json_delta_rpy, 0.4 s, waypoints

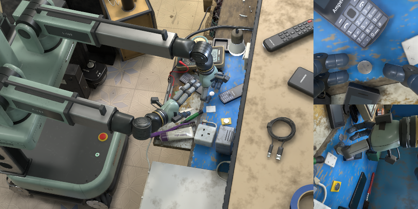R 710 -55 121, 49 79 -37, 20 31 93, 126, tips 0 -75 146, 12 74 147, -12 74 147. L 767 52 10, 13 -2 -99, -28 -96 -2, 39, tips 0 29 130, 12 -27 131, -12 -28 131. Camera 995 -985 1614, -23 50 -84, 97 23 -13

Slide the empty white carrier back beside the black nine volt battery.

{"right": {"position": {"x": 1.0, "y": 1.2, "z": 0.0}, "rotation": {"roll": -0.1, "pitch": -0.1, "yaw": 0.1}, "thumb": {"thumb_x": 0.0, "thumb_y": 0.8, "thumb_z": -0.1}, "index": {"index_x": 0.0, "index_y": -0.1, "index_z": 0.0}, "middle": {"middle_x": 0.0, "middle_y": -0.1, "middle_z": 0.0}}, "left": {"position": {"x": -3.8, "y": 11.0, "z": 45.9}, "rotation": {"roll": 0.0, "pitch": 0.0, "yaw": 0.5}, "grip": 0.34, "thumb": {"thumb_x": 0.0, "thumb_y": 1.8, "thumb_z": 0.0}, "index": {"index_x": 0.0, "index_y": -2.0, "index_z": -0.1}, "middle": {"middle_x": 0.0, "middle_y": -2.1, "middle_z": -0.1}}}
